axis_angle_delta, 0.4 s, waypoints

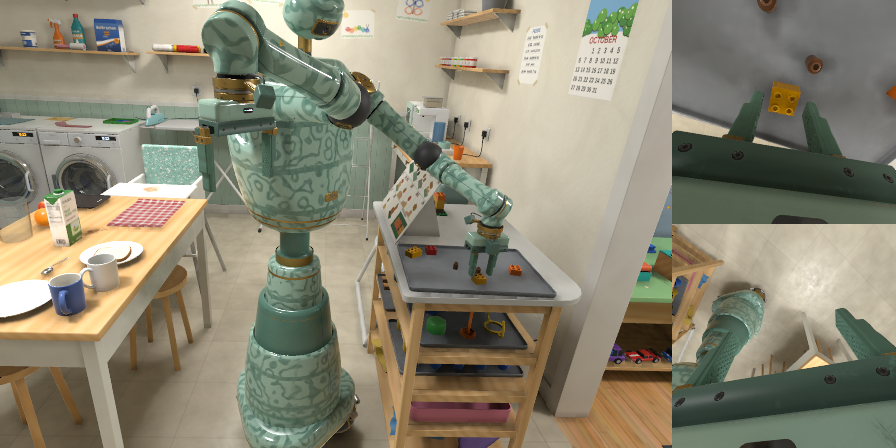R 336 -485 422, 0 0 -100, 0 -100 0, 110. L 539 228 40, -2 1 -100, 67 74 0, 46. Base. Camera 858 -909 610, -56 74 -37, 78 62 5

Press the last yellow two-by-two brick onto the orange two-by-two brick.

right position: 0.0 0.0 0.0
left position: -0.1 0.0 -1.7; rotation: 0.31 -0.92 -0.24 0.2
base: 0.0 0.0 0.0
